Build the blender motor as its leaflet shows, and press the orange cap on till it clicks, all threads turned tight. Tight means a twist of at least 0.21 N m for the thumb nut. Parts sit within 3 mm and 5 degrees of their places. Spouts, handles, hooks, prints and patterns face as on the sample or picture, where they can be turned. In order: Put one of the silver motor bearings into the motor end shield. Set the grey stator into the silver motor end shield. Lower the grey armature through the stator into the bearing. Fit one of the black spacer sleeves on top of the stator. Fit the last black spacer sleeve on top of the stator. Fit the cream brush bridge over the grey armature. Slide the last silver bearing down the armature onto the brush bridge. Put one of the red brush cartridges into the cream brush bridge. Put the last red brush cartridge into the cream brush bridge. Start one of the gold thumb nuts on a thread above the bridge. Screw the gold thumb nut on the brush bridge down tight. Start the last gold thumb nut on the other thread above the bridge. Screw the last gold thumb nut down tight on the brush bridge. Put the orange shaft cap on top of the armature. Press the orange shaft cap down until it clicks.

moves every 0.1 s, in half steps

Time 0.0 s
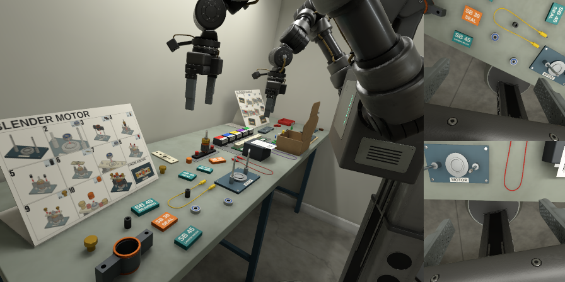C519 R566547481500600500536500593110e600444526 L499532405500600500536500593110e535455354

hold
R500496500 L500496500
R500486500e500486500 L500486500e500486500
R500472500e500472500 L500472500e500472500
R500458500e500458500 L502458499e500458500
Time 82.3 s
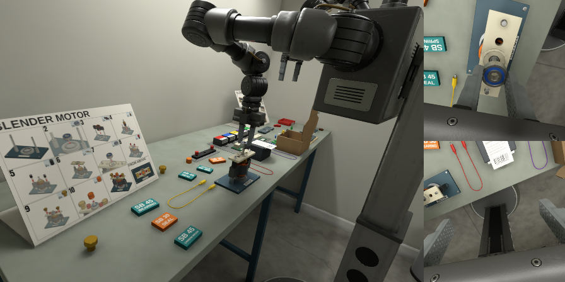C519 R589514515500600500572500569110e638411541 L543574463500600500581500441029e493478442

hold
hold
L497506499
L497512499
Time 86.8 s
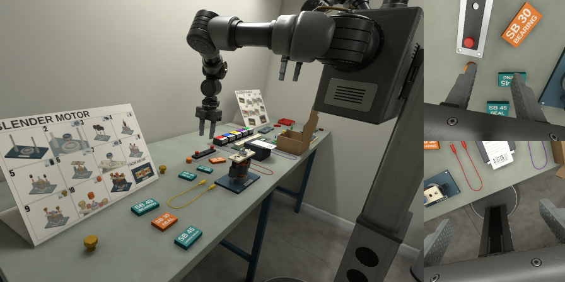C519 R589514515500600500572500569110e638412541 L504585501501600499581499441045e497484449

L450576547e538558547
L471564531
L487544516
L497524503
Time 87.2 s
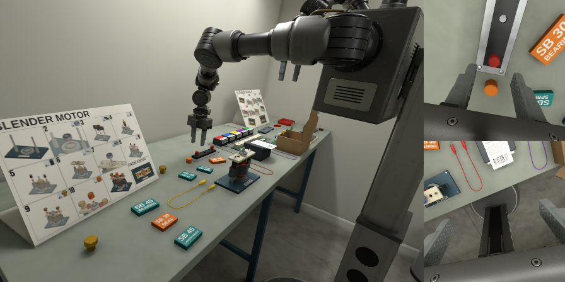C519 R589514515500600500572500569110e638411541 L497597508501600499581499441045e503494457

hold
hold
L502502499
hold
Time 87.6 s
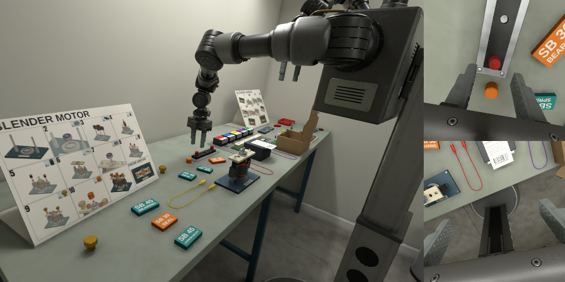C519 R589514515500600500572500569110e638412541 L497598508500600500581500441045e503495457

hold
hold
hold
hold
L502510499500500500493
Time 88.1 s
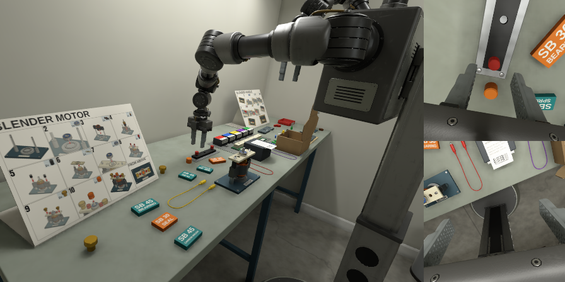C519 R589514515500600500572500569110e638412541 L497599508500600500581500441045e503495457

L500522500
L500536500
L500544500
L502540499
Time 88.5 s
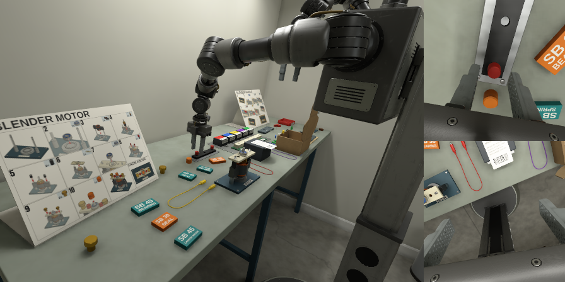C519 R589514515500600500572500569110e638412541 L497606508500600500581500441038e505499458

L502530499
L497514499
hold
L500500500
hold
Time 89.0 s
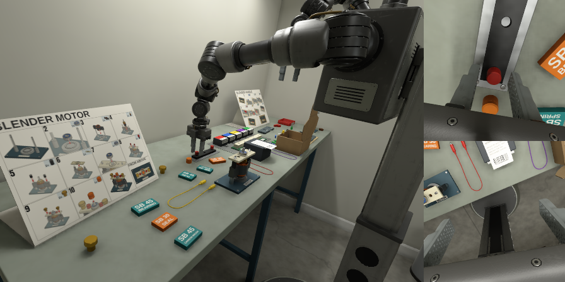C519 R589514515500600500572500569110e638412541 L497608508500600500581500441038e506502458

hold
L500500500500500500462
hold
hold
hold
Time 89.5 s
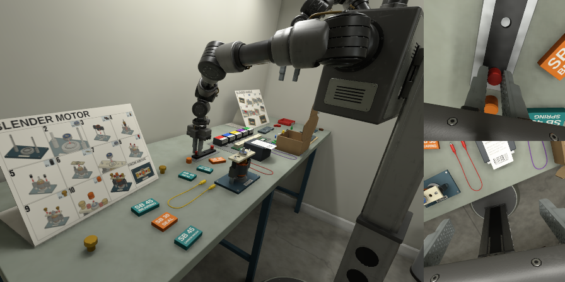C519 R589514515500600500572500569110e638412541 L497608508500600500581500441017e507503459

hold
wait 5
L498498501
hold
hold
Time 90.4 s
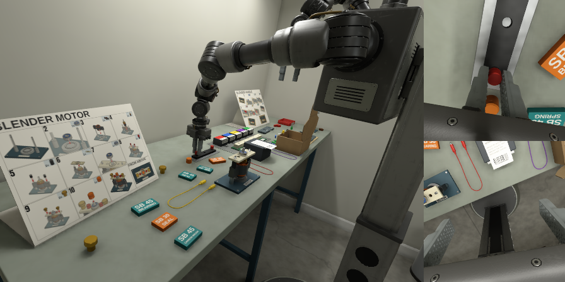C519 R589514515500600500572500569110e638412541 L497608508500600500581500441017e507502459

hold
L502486499
L501468497
L505442492
L515424479
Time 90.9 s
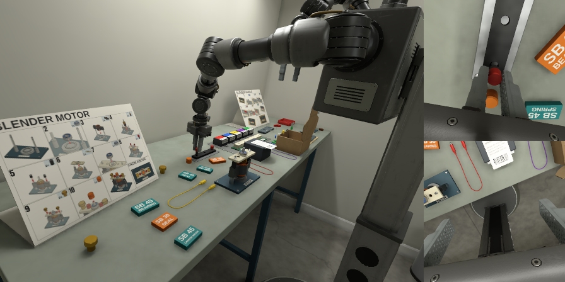C519 R589514515500600500572500569110e638412541 L497603507500600500581500441017e504498457

L535414458e455428451
L552420435e453430439
L565430419
L571438412
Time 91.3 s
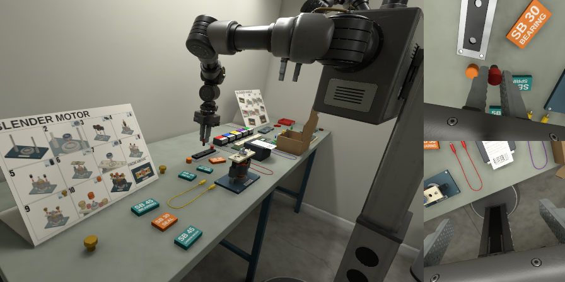C519 R589514515500600500572500569110e639412541 L506587497500600500581501441017e495485446

L574444409
L575448406e475462447
L577452406499498498500e483466457
L577458406e485470463
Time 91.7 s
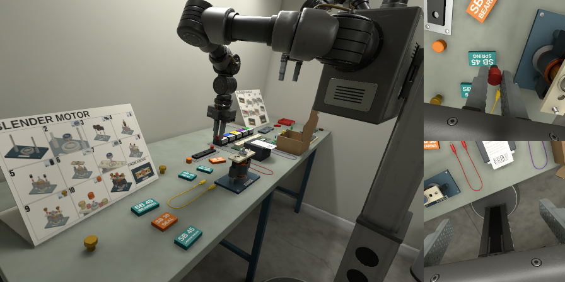C519 R589514515500600500572500569110e638411541 L518578481500600501581501441017e490478435

L578466403e492480475
L576474404
L568498416
L554520434
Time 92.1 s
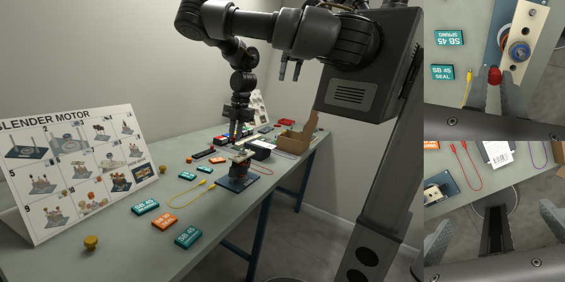C519 R589514515500600500572500569110e638412541 L533572463500600501581501442017e489476432

L534534461
L515534483
L503524497
hold
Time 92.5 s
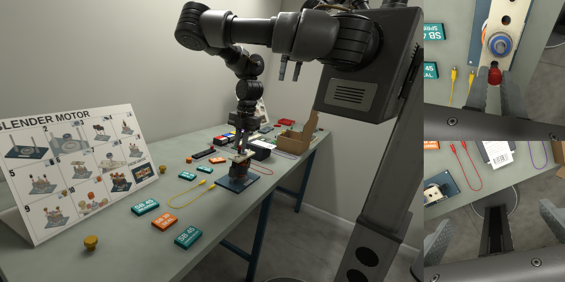C519 R589514515500600500572500569110e638412541 L538578456500600500581500442017e489482433

hold
hold
L500504500
L500510500
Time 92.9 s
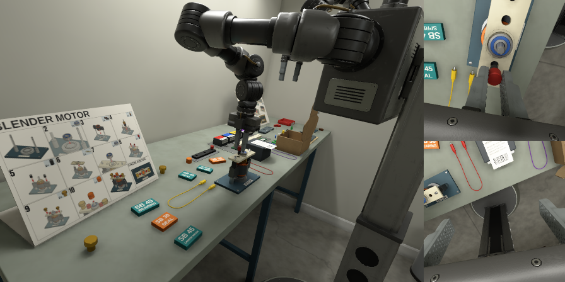C519 R589514515500600500572500569110e638412541 L538578456500600500581500442017e489482433

L500514500
L500514500
L502514499
L502514499
